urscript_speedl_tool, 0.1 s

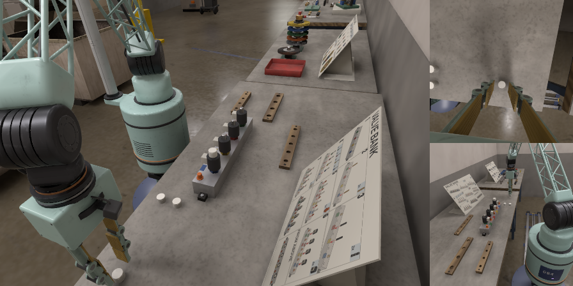R -259 525 298, 0 100 1, -40 1 -92, 44. Base. Camera 582, -4 59 81, 100 7 0

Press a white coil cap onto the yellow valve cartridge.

speedl(in_tool([0.001, 0.005, 0.002, 0.00, 0.00, 0.00]), a=5)
rq_move(191)
set_base([0.000, 0.000, 0.00])
